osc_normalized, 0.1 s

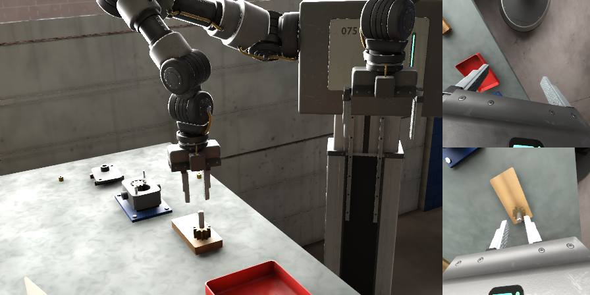R 352 -385 122, 0 -1 -100, -46 89 0, 34. L 388 -1 300, 0 0 -100, 0 100 0, 110. Base. Camera 1336 -78 619, -91 -23 -35, -22 97 -4

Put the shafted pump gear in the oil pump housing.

[0.009, 0.015, -0.017, 0.000, 0.000, 0.000, 0.39, 0.000, 0.000, 0.000, 0.000, 0.000, 0.000, -1.00, 0.000, 0.000, 0.000]
